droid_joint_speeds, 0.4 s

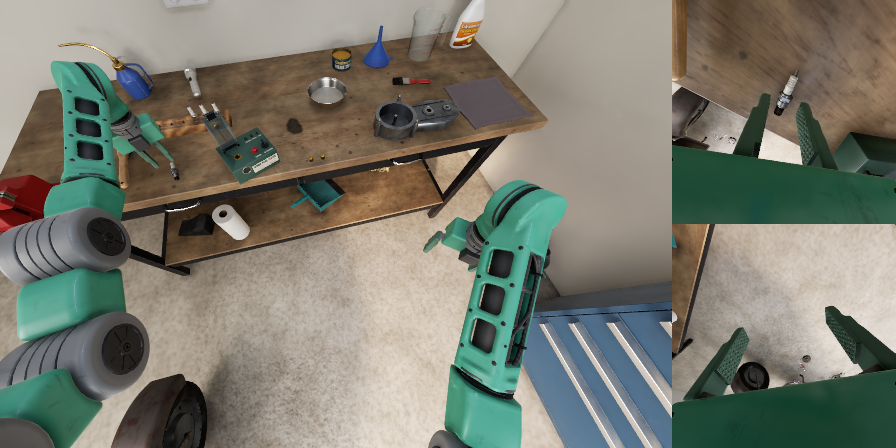R joints -8 -1 73 37 125 141 134, 525 -161 949, 0 0 -100, 0 -100 0, 104. L joints 47 38 48 11 139 121 -27, 440 704 948, 0 0 -100, 88 -48 0, 34. Torso joints 295. Camera 254 26 1496, 38 18 -91, 44 -90 0

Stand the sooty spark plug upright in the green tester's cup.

[0.00, 0.00, 0.00, 0.00, 0.00, 0.00, 0.00, 0.00, -0.02, -0.01, -0.13, 0.02, 0.10, -0.18, -0.16, 0.67, 0.000]
